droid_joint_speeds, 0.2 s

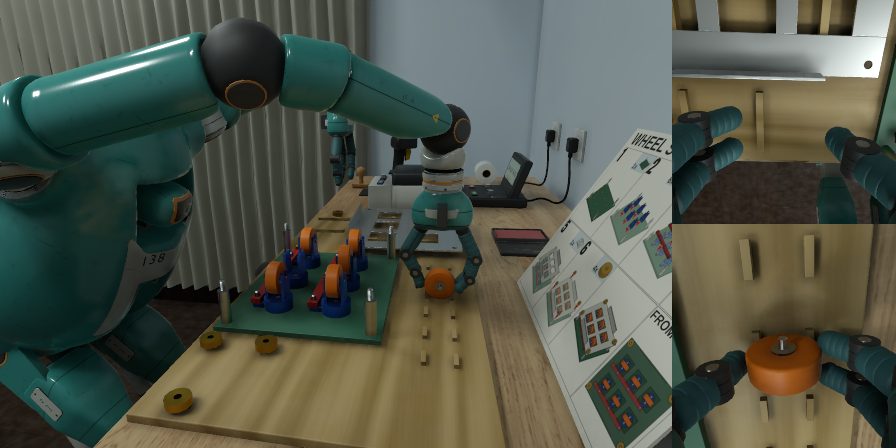R joints 136 28 -117 57 128 -69 46, 627 -15 792, 0 0 -100, 100 0 0, 43, tips 0 -31 146, 12 30 147, -12 29 146. L joints 139 96 -94 126 -70 87 -34, 414 271 907, 1 -1 -100, -2 -100 1, 53, tips 0 36 146, 12 -35 147, -12 -35 147. Torso joints 334. Base. Camera 614 -671 1083, -22 93 -29, 98 22 -4

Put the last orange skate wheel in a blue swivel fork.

[0.00, 0.00, 0.00, 0.00, 0.00, 0.00, 0.00, 0.79, 0.000, 0.073, -0.029, 0.000, -0.059, -0.019, 0.000, -0.055, -0.015, 0.00, 0.00, 0.00, 0.00, 0.00, 0.00, 0.00, 0.57, 0.000, 0.000, 0.000, 0.000, 0.000, 0.000, 0.000, 0.000, 0.000, 0.000, 0.000, 0.000, 0.00]
